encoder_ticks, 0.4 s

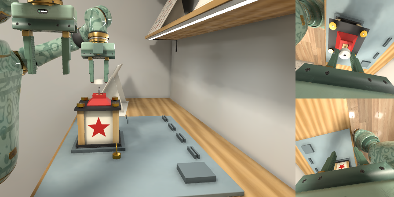R joints 144 64 -95 116 -114 145 90, 363 -302 292, 0 0 -100, -100 0 0, 55. L joints 124 20 -88 96 -97 104 -44, 447 4 239, 0 -21 -98, 100 0 0, 35. Torso joints 273. Base. Camera 487 -805 322, 16 97 -18, 99 -16 2
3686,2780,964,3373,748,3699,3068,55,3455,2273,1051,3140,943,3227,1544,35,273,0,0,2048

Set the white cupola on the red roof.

3686,2780,964,3373,748,3699,3068,55,3450,2272,1051,3142,942,3222,1548,25,273,0,0,2048
